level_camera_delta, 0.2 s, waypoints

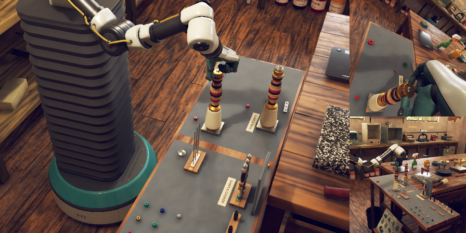R 143 809 1070, 0 100 -1, 73 1 68, 15, tips 17 26 107, 17 68 108, 7 43 74, -10 40 66, -22 39 59. Base. Camera 1895, 1 67 74, 100 -1 0

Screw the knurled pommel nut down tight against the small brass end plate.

R500500500501477500485t501506498i502492497m500500497r500500498l501501498 B501500500
